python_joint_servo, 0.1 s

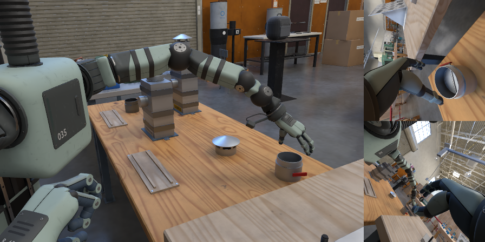R joints 123 115 68 120 35 -68 -114, 309 -287 294, 17 77 -62, 12 60 79, 36, tips 13 15 104, 20 64 106, 6 64 105, -8 34 55. L joints 103 32 43 57 18 -13 -95, 706 313 115, 26 31 -91, -75 66 0, 81, tips 13 10 103, 20 -88 104, 5 -89 105, -9 -34 55. Torso joints 678. Base. Camera 481 -552 521, -15 93 -34, 99 15 -4
right.servo_j([2.139, 2.004, 1.185, 2.088, 0.613, -1.187, -1.990])
right.gripper.move(0.036)
right.move_thumb(0.013, 0.015, 0.104)
right.move_index(0.020, 0.064, 0.106)
right.move_middle(0.006, 0.064, 0.105)
right.move_ring(-0.008, 0.034, 0.055)
left.servo_j([1.800, 0.559, 0.746, 0.991, 0.315, -0.220, -1.655])
left.gripper.move(0.081)
left.move_thumb(0.013, 0.010, 0.103)
left.move_index(0.020, -0.088, 0.104)
left.move_middle(0.005, -0.089, 0.105)
left.move_ring(-0.009, -0.034, 0.055)
torso.move(0.678)
base.move(0.000, 0.000, 0.000)

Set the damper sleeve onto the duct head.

right.move_index(0.020, 0.065, 0.106)
right.move_ring(-0.008, 0.034, 0.054)
left.servo_j([1.786, 0.571, 0.741, 1.004, 0.297, -0.204, -1.659])
left.move_thumb(0.013, 0.010, 0.104)
